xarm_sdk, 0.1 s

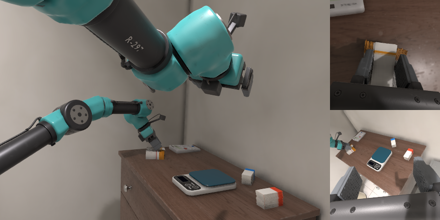R 499 -262 1338, 89 29 -36, 26 -96 -11, 94. L 893 309 1009, 43 -41 -80, -68 -73 1, 42. Camera -21 -565 1353, 73 67 -13, 68 -74 4
right.set_servo_cartesian([499.1, -261.6, 1338.5, -162.3, -68.0, -1.0])
right.set_gripper_position(850)
left.set_servo_cartesian([893.0, 308.9, 1008.8, 179.5, -36.7, -42.7])
left.set_gripper_position(379)

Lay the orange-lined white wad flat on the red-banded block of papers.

left.set_servo_cartesian([892.8, 308.9, 1009.1, 179.5, -36.7, -42.7])
left.set_gripper_position(251)
